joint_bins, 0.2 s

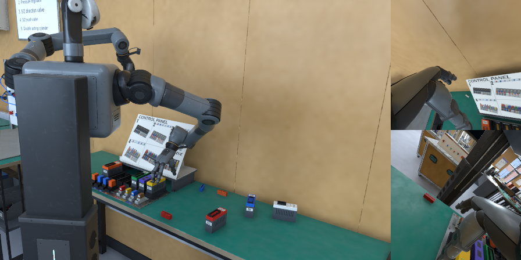R joints 29 69 -62 86 -74 80 46, 351 -282 122, -2 2 -100, -82 57 2, 96, tips 21 -21 119, 29 110 122, 6 110 124, -12 33 67. L joints 107 40 -75 76 -102 81 -120, 605 -52 551, 0 0 -100, -100 0 0, 96, tips 17 13 122, 29 -106 123, 6 -107 125, -18 -107 121. Torso joints 813. Base. Camera -993 -453 694, 97 2 -24, 4 -100 4

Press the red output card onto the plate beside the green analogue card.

108 153 131 140 134 119 109 255 128 128 128 128 128 128 128 128 128 128 128 128 128 128 128 128 128 128 128 255 128 128 128 128 128 128 128 128 128 128 128 128 128 128 128 128
